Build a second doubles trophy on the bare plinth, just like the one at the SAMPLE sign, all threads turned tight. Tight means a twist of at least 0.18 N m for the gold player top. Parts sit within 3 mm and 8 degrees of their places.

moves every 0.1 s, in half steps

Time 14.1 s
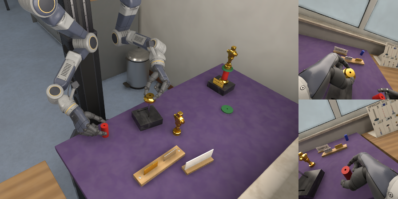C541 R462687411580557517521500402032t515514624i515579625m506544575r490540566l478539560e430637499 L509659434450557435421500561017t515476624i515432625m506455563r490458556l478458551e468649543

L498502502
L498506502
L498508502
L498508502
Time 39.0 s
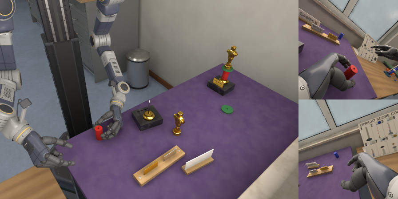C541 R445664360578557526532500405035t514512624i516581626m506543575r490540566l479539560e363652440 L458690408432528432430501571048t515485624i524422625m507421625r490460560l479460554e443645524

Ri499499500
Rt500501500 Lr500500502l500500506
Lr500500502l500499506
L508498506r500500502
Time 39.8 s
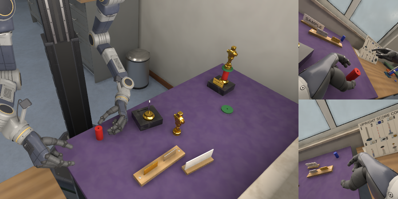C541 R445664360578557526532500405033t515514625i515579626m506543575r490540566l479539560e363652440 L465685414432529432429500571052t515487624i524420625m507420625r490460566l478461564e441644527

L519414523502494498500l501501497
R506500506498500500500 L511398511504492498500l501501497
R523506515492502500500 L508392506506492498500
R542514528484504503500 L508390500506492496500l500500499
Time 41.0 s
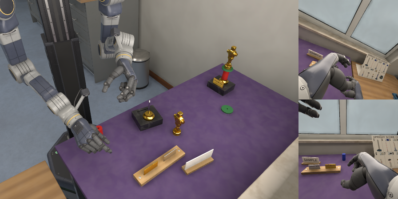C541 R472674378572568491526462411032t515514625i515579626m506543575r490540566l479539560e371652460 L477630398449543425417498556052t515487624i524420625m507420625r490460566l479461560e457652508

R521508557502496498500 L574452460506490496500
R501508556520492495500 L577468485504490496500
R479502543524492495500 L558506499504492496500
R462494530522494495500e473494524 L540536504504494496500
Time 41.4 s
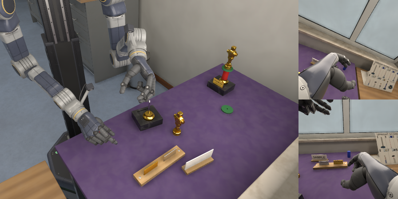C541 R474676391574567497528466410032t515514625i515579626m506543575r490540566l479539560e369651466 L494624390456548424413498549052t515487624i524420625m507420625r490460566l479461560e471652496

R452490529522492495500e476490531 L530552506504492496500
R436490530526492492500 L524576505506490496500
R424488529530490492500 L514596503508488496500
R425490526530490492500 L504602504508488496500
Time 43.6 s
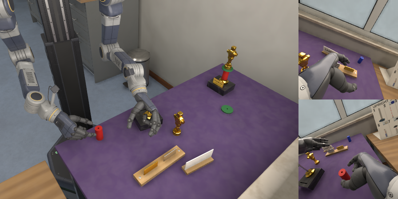C541 R452683405579553532538500407032t515514625i515579626m506543575r490540566l479539560e362646479 L500664390469557424407499537071t515496624i524411625m507410625r490460566l479461560e457652508

R523520511
R519516509
R512512507
R506506506
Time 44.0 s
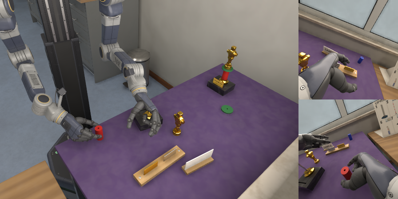C541 R456687407579553531537500407032t515514625i515579626m506543575r490540566l479539560e362647477 L500664391469557424407499537071t515497624i524410625m507410625r490460566l479461560e456652508

hold
hold
hold
Rt500505500i500495500
hold
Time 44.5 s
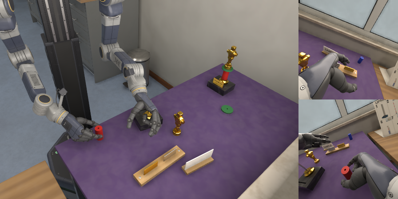C541 R457687407579553531537500407029t515516625i515577626m506543575r490540566l479539560e362647477 L500664391469557424407499537071t515497624i524410625m507410625r490460566l479461560e456652508

Ri500494500
Rt500505500i500494500
Rt500505500i500494500
Rt500505500i500494500
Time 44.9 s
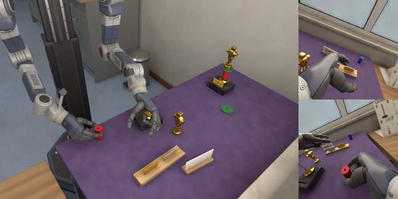C541 R457687407579553531537500407020t515522625i515570626m506543575r490540566l479539560e362647477 L500664391469557424407499537071t515497624i524410625m507410625r490460566l479461560e456652508

Rt500506500i500493500
Rt500506500i500493500
Rt500506500i500493500
Rt501506498i501493498m500500499r500500499l500500499
Rt501512497i502488496m500500497r500500497l500500498
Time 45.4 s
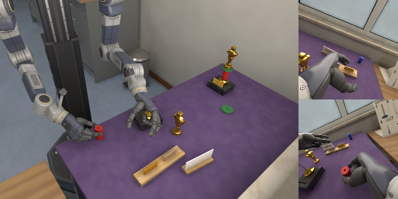C541 R456687407579553531537500407014t515525625i515565626m506543574r490540566l479539560e362647477 L500664391469557424407499537071t515497624i524410625m507410625r490460566l479461560e456652508

Rt502518495i503483494l501500497
Rm500500497r500500497
Rt502519495i503483495m500500497r500500497l501500497
R500486500t501519495m500500497r500500497 L506498502502500496500
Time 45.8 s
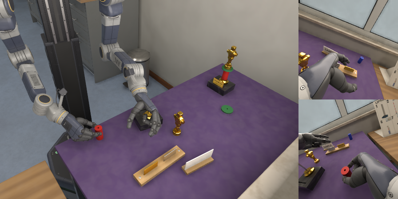C541 R457687407579553531537500407013t515526625i516564626m507544571r490540562l480539556e362647477 L500664391469557424407499537071t515497624i524410625m507410625r490460566l479461560e456652508

R500466498m500500497r500500497l500500498 L522496499508504494500
R502444494500502500500t502518495i502483494m500500497r500500497l500500498 L538496498514508491500
R503426488500504500500 L550496495519510487500
R507414480500506500500m500500497r499501498l500501498 L558496495521512485500
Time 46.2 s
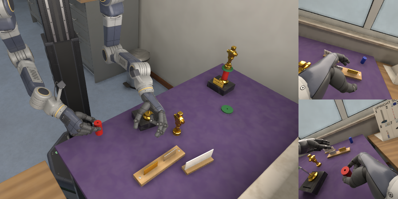C541 R457676405579553530536500407013t515526625i516564626m507544567r491540559l479539554e362646477 L508664390470566431409502542071t515497624i524410625m507410625r490460566l479461560e463653503

R509406475500512500500 L564494494523512483500
R509406475500514500500m500500497r500501498 L566494494525514482500
R509408475500514500500m500501498r500501499l500501499 L568494494527514482500
R507416478500512500500 L568494494525514480500e570484460
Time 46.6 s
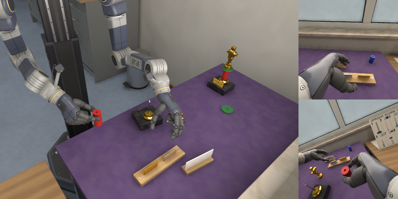C541 R459656399581554523527500404013t515526625i515564626m507544564r490541557l479540552e364648474 L523664389473581448415504552071t515497624i524410625m507410625r490460566l479461560e476652492

R505430480500510500500 L566494492525514480500
R503446484500508500500r500501499l500501499 L566496494525512480500
R503462490 L564496492525512482500
R500476496500502498500 L566496492525514482500
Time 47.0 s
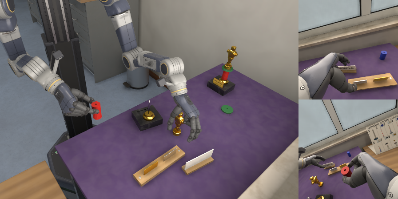C541 R461643395582554518521500402013t515526625i515564626m507545563r490542556l478542551e366651466 L538664388481593468421505561071t515497624i524410625m507410625r490460566l479461560e490646484

L566494492525514480500
L564496494525512480500
L560496494523512483500
L552496493521512485500
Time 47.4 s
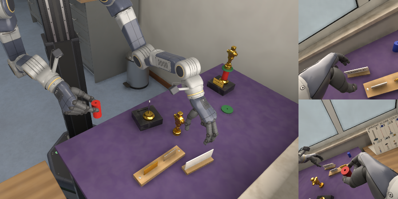C541 R461642395583553517520500402013t515526625i515564626m507545563r490542556l478542551e366651465 L553664387491599488429502570071t515497624i524410625m507410625r490460566l479461560e502638476

L542496494517510487500
L532498496513506489500
L522498499508504492500
L512496501504504496500
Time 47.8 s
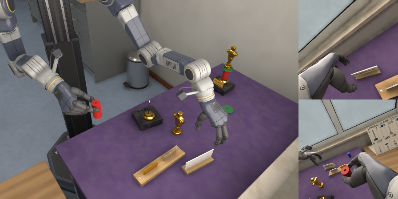C541 R461642395583553517520500402013t515526625i515564626m507545563r490542556l478542551e366651465 L561664386499600499433500574071t515497624i524410625m507410625r490460566l479461560e507633472

L504496502502502498500
hold
hold
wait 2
R498498500 L496500500
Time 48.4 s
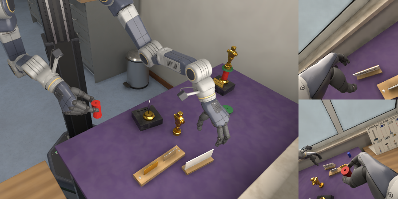C541 R461642395583553517521500402013t515526625i515564626m507545563r490542556l478542551e366651465 L562663386499600500434500575071t515497624i524410625m507410625r490460566l479461560e508632472

L494498500
R498500500
hold
hold
hold
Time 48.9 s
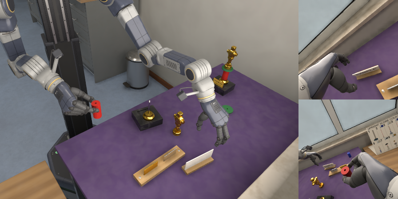C541 R461642395583553517521500402013t515526625i515564626m507545563r490542556l478542551e366651465 L562663386499600500434500575071t515497624i524410625m507410625r490460566l479461560e508632472

B500502504
B500507516
B500513533
B499519548
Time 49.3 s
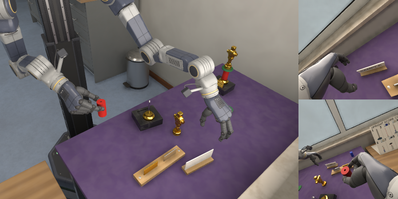C541 R467642398582553522525500403013t515526625i515564626m507545563r490542556l478542551e370651464 L568663395500600500430500571071t515497624i524410625m507410625r490460566l479461560e511632478

B499524558
B499527564
B499527565
B498525560
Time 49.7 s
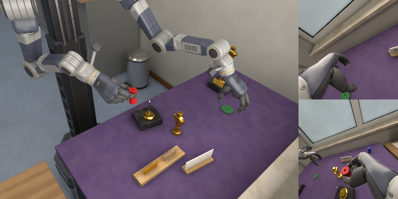C541 R494642418576553537543500410013t515526625i515564626m507545563r490542556l478542551e385651464 L594664434499600500418500557071t515497624i524410625m507410625r490460566l479461560e521632504

B499521551
R492498498500500500500 B499515538
B500509522
hold
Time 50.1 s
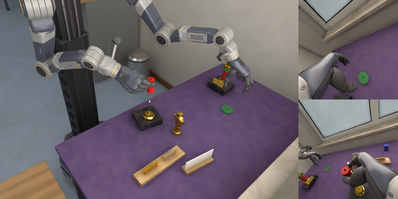C541 R508642433571554545554500416013t515526625i515564626m507545563r490542556l478542551e395651465 L606663461499600499412500547071t515497624i524410625m507410625r490460566l479461560e525632521

hold
hold
hold
hold
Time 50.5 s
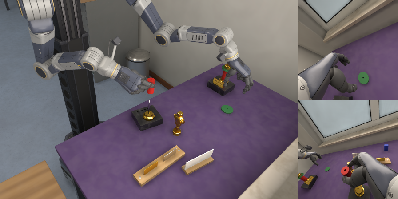C541 R508642432571553546554500416013t515526625i515564626m507545563r490542556l478542551e395651465 L605663460500600500412500547071t515497624i524410625m507410625r490460566l479461560e525632521

hold
hold
hold
hold
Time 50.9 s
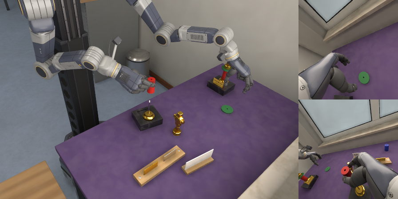C541 R508642433571554545554500416013t515526625i515564626m507545563r490542556l478542551e395651465 L606663460499600500412500547071t515497624i524410625m507410625r490460566l479461560e525632521

R494514498 L496516499
R492530498 L496538499
R492536498 L496554499
R494534498 L496558499
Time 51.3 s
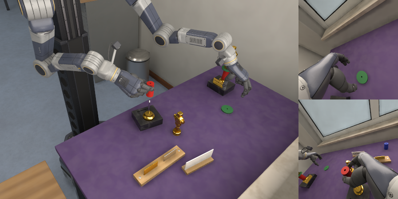C541 R507648432571554545554500416013t515526625i515564626m507545563r490542556l478542551e393650468 L606671460499600500412500547071t515497624i524410625m507410625r490460566l479461560e523634521

R496528499 L494556498501500498500
R496518499500502500500 L496546499
R498510499 L496534499
R497502501 L496522499
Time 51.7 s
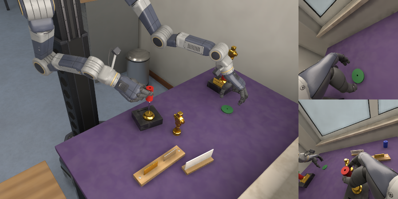C541 R507652432571554545553500415013t515526625i515564626m507545563r490542556l478542551e392649470 L605682459500600500412500547071t515497624i524410625m507410625r490460566l479461560e521635521

L498510499
L497502501
L497498501
hold
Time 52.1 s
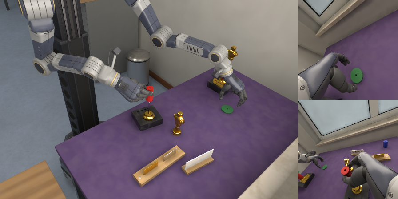C541 R507652432571554545553500415013t515526625i515564626m507545563r490542556l478542551e392649470 L605683459500600500412500547071t515497624i524410625m507410625r490460566l479461560e521636521

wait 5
R499500502
R501504503500498500500t503518495r499501500
R499506502
R497508501
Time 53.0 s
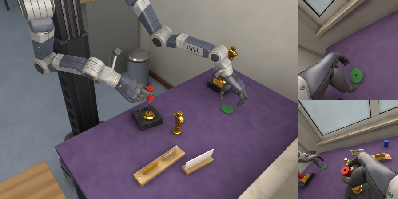C541 R508653432571554545554500416013t516526625i515564626m507545563r490543556l478542551e392649470 L605683459500600500412500547071t515497624i524410625m507410625r490460566l479461560e521636521

R497510501
R497510501
R497510501
R497510501
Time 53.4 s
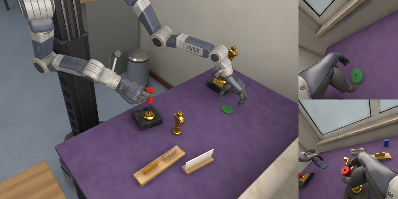C541 R508656432571554545554500416013t516526625i515564626m507545563r490543556l478542551e392649471 L605683459500600500412500547071t515497624i524410625m507410625r490460566l479461560e521636521

R498506499
R498502499
hold
hold
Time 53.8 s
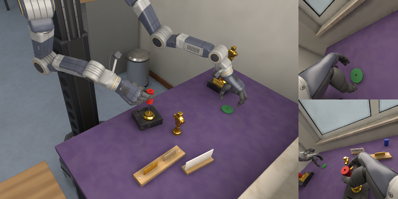C541 R508657432571554545554500416013t516526625i515564626m507545563r490543556l478542551e392649471 L605683459500600500412500547071t515497624i524410625m507410625r490460566l479461560e521636521

R497514501 L497514501
R497532501 L498532499
R497544501 L498542499
R498550499 L498542499
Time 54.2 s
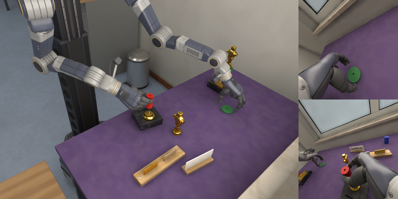C541 R508664432571554546554500416013t516526625i515564626m507545563r490543556l478542551e391648472 L605691459500600500411500547071t515497624i524410625m507410625r490460566l479461560e520636520

R497546501 L497536501
R497540501 L497524501
R497530501 L497512501
R498520499
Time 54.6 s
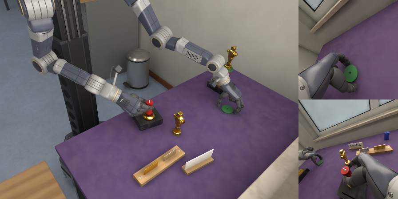C541 R508672432571554546554500416013t516526625i515564626m507545563r490543556l478542551e390648472 L605695459500600500412500547071t515497624i524410625m507410625r490460566l479461560e520636519

R497510501
hold
R497500501t501518495
hold
Lm499500500
hold
